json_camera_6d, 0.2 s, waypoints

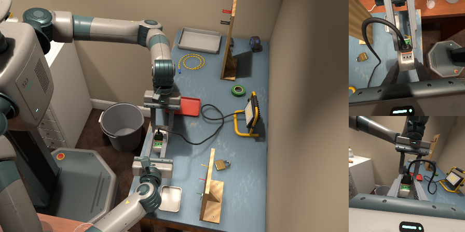R -57 79 1173, 9 -64 76, 100 7 -6, 35. L -48 62 1236, -4 84 54, -100 -8 5, 50. Camera 1131, 1 -61 -79
{"right": {"position": [-0.057, 0.079, 1.173], "rotation": [0.014, -0.764, -0.645, 0.996, 0.069, -0.061], "gripper": 0.035}, "left": {"position": [-0.048, 0.062, 1.236], "rotation": [-0.080, 0.534, -0.842, -0.996, -0.077, 0.047], "gripper": 0.050}}

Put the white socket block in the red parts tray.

{"right": {"position": [-0.058, 0.079, 1.174], "rotation": [0.016, -0.770, -0.638, 0.996, 0.070, -0.060], "gripper": 0.000}, "left": {"position": [-0.048, 0.061, 1.234], "rotation": [-0.081, 0.522, -0.849, -0.996, -0.078, 0.047], "gripper": 0.040}}
